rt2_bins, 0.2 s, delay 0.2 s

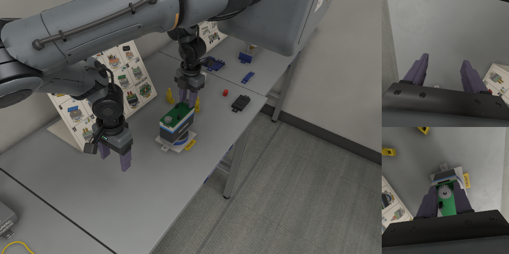R 242 -59 144, 0 0 -100, -99 11 0, 32. L 243 312 173, 0 0 -100, 100 0 0, 65. Base. Camera -190 706 858, 34 -64 -69, -84 -54 8

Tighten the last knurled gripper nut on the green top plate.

0 128 128 128 128 128 217 167 128 128 128 128 128 128 79 128 128 128
